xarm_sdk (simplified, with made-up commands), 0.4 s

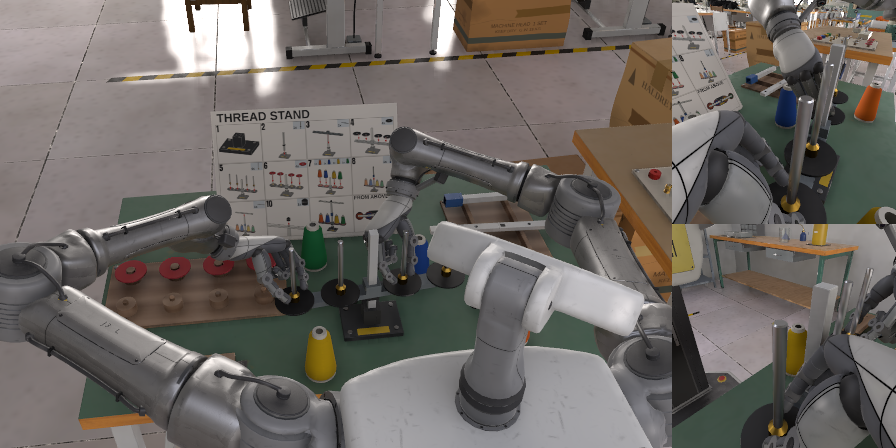R 562 -21 122, -48 -23 -85, -44 90 0, 14, tips 15 29 134, 17 72 135, 7 47 80, -11 44 71. L 544 188 123, -44 -43 -79, -69 72 0, 16, tips 15 -29 134, 16 -76 136, 7 -47 80, -11 -43 71. Base. Camera -358 210 1028, 76 -9 -64, -12 -99 -1
right.set_servo_cartesian([562.3, -20.5, 122.4, 179.7, -32.0, -153.7])
right.set_gripper_position(112)
right.move_thumb(15.1, 29.4, 134.1)
right.move_index(16.5, 71.7, 135.1)
right.move_middle(6.7, 46.9, 79.9)
right.move_ring(-10.7, 43.5, 71.0)
left.set_servo_cartesian([543.9, 188.0, 122.7, 179.9, -37.9, -135.9])
left.set_gripper_position(130)
left.move_thumb(15.1, -29.2, 133.8)
left.move_index(16.2, -75.7, 136.0)
left.move_middle(6.6, -46.9, 80.1)
left.move_ring(-10.6, -43.3, 71.1)
base.move(0.0, 0.0, 0.0)

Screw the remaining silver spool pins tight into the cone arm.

right.set_servo_cartesian([560.7, -21.1, 119.6, 180.4, -32.1, -154.1])
right.set_gripper_position(75)
right.move_thumb(16.1, 34.4, 134.1)
right.move_index(16.5, 68.7, 135.1)
right.move_middle(6.6, 46.9, 79.7)
right.move_ring(-10.7, 43.5, 71.1)
left.set_servo_cartesian([544.2, 187.6, 118.7, 179.9, -37.9, -136.0])
left.set_gripper_position(114)
left.move_thumb(15.1, -31.2, 133.8)
left.move_index(16.2, -72.7, 136.0)
left.move_middle(6.5, -47.0, 79.7)
left.move_ring(-10.7, -43.1, 71.0)
